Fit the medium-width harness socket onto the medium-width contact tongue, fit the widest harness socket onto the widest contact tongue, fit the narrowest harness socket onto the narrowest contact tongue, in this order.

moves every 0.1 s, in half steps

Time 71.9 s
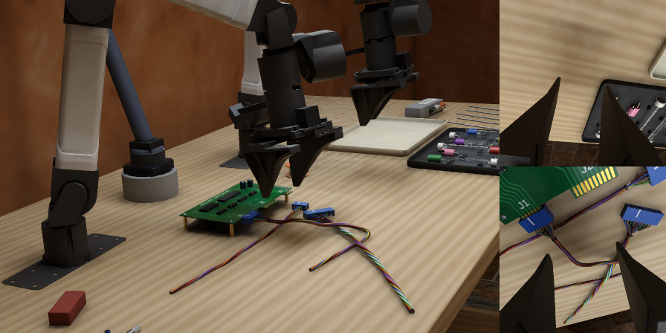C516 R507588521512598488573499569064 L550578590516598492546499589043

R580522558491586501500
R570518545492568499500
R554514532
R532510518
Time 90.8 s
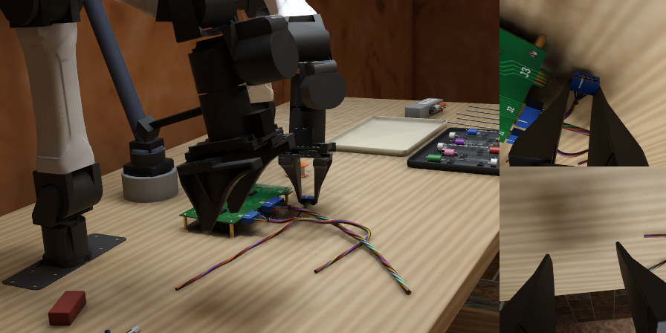C516 R487578464517598492545500589064 L514597539490595471599506485024

L523446503499372506500
L508448501499368506500
L496450498498366506500
L489450495497370503500
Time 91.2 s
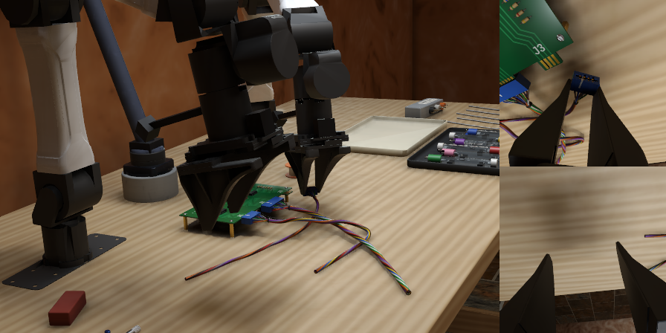C516 R487578464517598492545500589064 L516594541502596472593508535024

L485452496497376503500
L483458495497384503500
L479464493495398502500
L482468492494420499500
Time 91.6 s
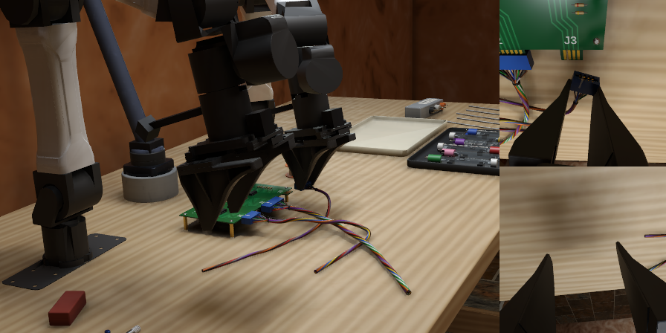C516 R487578464517598492545500589064 L513591542513597479560509580024

L486470492492444499500
L491470490493464497500
L497472492493478497500
hold
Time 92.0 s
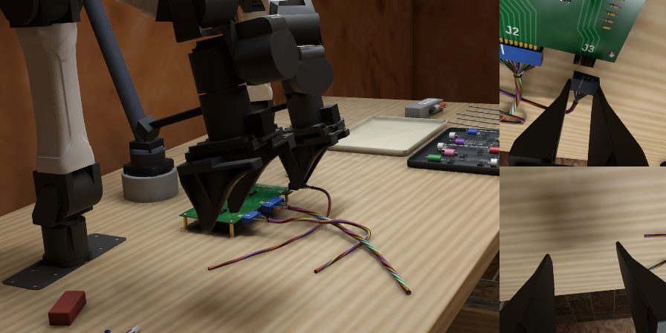C516 R487578464517598492545500589064 L511591542517597483541509591024

hold
L509478484490496493500
L513486480488496493500
L513506484492496492500
